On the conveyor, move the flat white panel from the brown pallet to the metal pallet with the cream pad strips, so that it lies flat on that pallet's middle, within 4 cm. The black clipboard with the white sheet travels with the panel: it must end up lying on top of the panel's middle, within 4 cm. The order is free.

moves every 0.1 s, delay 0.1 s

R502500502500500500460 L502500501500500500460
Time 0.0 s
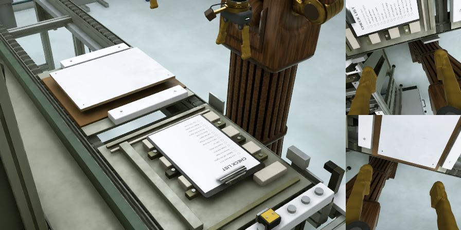C537 R477642608500600500443500582100e536555655 L547646523500600500443500582100e607553563

R501501503499500501460 L501501500500499501460
R499504505499500502460 L501504499501497503460
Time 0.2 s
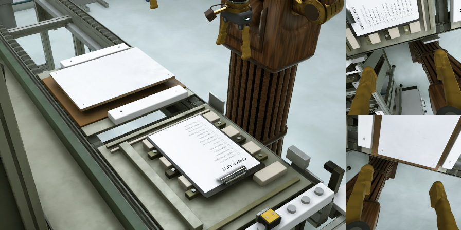C537 R477642609500600500443500582083e536555655 L547646523500600500443500582087e607553563

R496510509497500504460 L499509496502494506460
R493516514495499506460 L498515493503490509460
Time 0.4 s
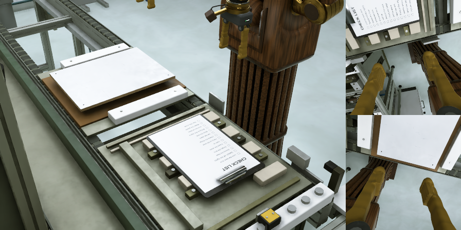C537 R477643609499600499443500582053e536555655 L547647523498600501441499581057e607553562

R489522519493499509460 L496521490504487513478
R487527523492499510470 L495525489504485515500
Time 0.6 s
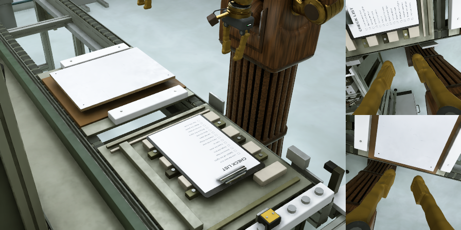C537 R474647612494600495442501582010e535554658 L546651521491600503435492576026e608553558

R486529525492499511500 L495527488505484516500
R486530526492499512500 L495528487505483517500
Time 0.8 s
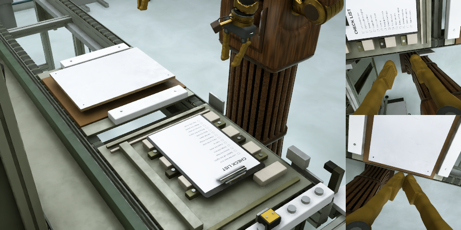C537 R472652616488599490442501581000e534554662 L545656519481598504429483569026e610554553

R485530526492499512500 L495528487505483517500
R485530526492499512500 L495527486505483517500
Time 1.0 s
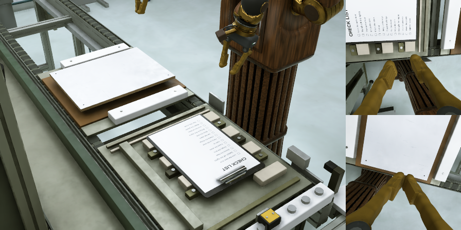C537 R469658621481597485441501581000e532554665 L543661516471595505425474561026e612556546

R485530526491499512500 L495527486505483517500
R485530526491498512500 L495527486505483517500
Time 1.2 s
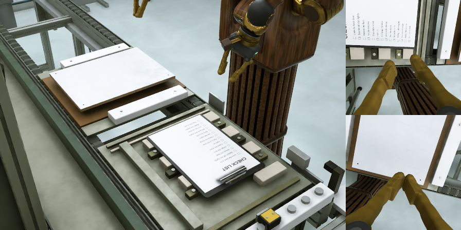C537 R467662624476595481441501580000e530555666 L543664515463593505423467554026e613558543

R485530526492499512500 L496527486505483517500
R485530526492499512500 L496527485505483516500
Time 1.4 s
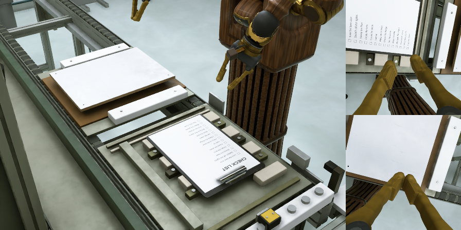C537 R464667628470592475439502580000e526556670 L541669512454589504422457545026e616561534

R485530526492499512500 L495527485505483516500
R485530526492499512500 L495527486505483517500
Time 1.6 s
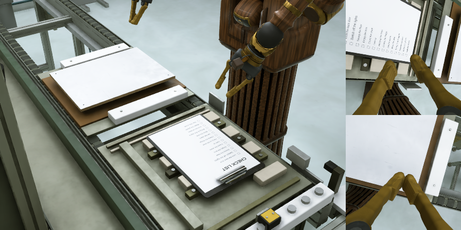C537 R461673632464589471439501579000e521559674 L540674509445584501422449536026e621567525

R485530526492499512500 L495527486505483517500
R485530526491499512500 L496527485505483517500
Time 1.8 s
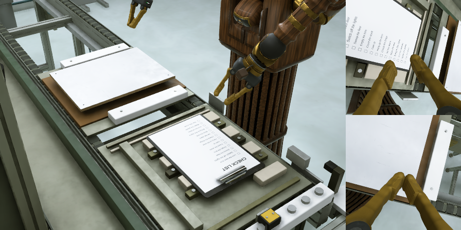C537 R458678636458584466438501579000e515563679 L539679507437578498424440526026e625575516

R486530527491499512500 L497526484505483517500
R485530528491499512500 L497526485505483517500
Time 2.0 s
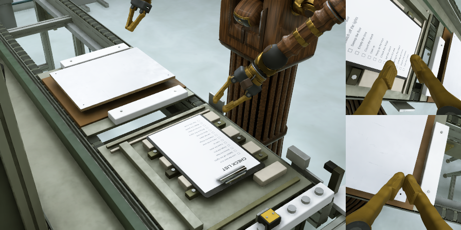C537 R455683640453579461437501578000e509568685 L538684504431572494428432517026e631587508

R485530528492499512500 L497525484504483517500
R486529527492499511500 L497526483504482517500
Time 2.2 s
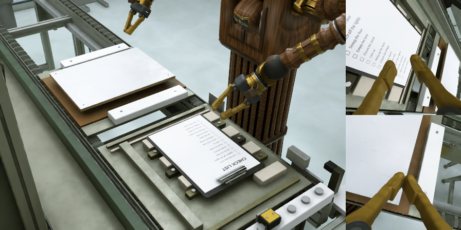C537 R452690646447572456437501577000e501580696 L536690501424563487436424505026e640607500

R487528523493499510500 L498526483504483517500
R489527519494499509500 L498525484505484516500
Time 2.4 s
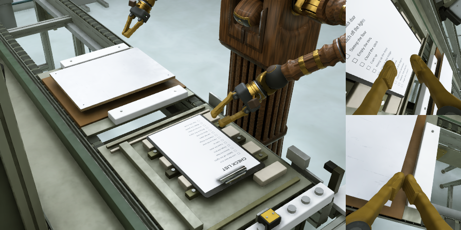C537 R450694649444568453436501577000e499584700 L536694499421558482441419499026e642613498

R492526513496500506500 L498524487504486515500
R496525506498500504500 L497523490504489513500
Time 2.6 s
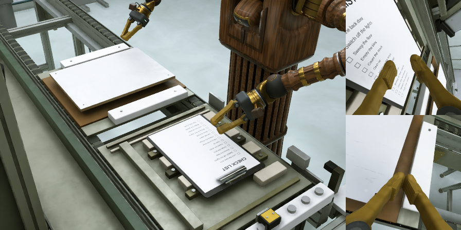C537 R448699652441564450436500577000e497592706 L535698496418551475449414491026e644624497

R498522501 L497521495502493509500
R500520499 L498519498501497506500
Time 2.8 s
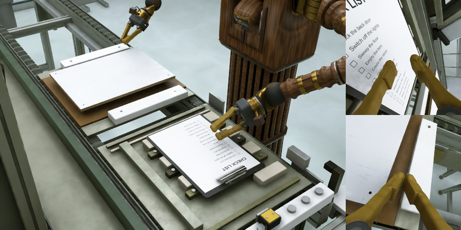C537 R447704652440562450436500577000e494600708 L535703493416545470457411486026e642632497

R500516499 L499514501
R501511500 L500510501
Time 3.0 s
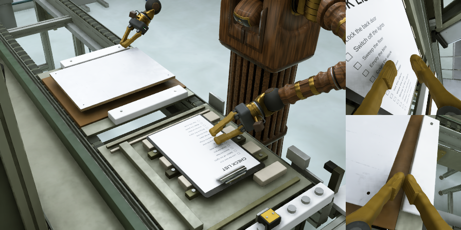C537 R446708651439562450436500577000e492603708 L534706493415543469460410485026e641635497

R501506500 L500506501
hold
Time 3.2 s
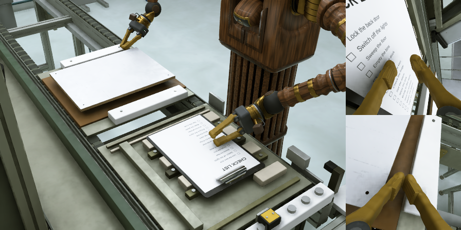C537 R446709651439562450436500577000e491604707 L534707493415542469460409486025e640635497

L501503501500500500500
hold
